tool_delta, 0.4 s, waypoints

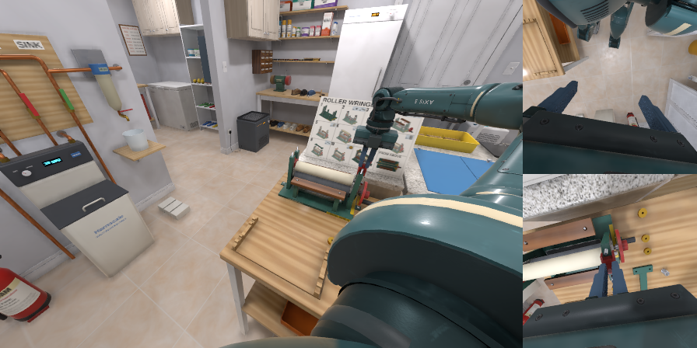R 356 311 518, 1 100 -1, 87 -1 -49, 9. L -241 92 15, 0 100 0, -78 0 -62, 110. Base. Head -39 34. Camera 511, 0 57 82, 100 0 0

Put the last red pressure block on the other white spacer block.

R500499539500500500491 L500500500 B500500500
